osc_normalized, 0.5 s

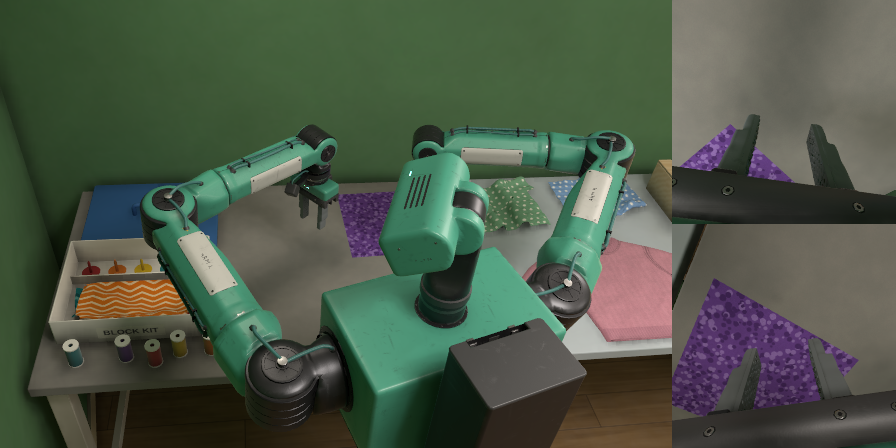R 530 -248 124, 0 0 -100, -46 89 0, 44. L 606 -12 128, 1 0 -100, 90 43 1, 44. Base. Camera -485 436 1136, 68 -32 -66, -38 -92 5

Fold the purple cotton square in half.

[-0.089, -0.496, -0.125, 0.005, -0.012, 0.089, 0.12, -0.164, -0.449, -0.123, 0.008, -0.009, 0.118, 0.12, 0.000, 0.000, 0.000]
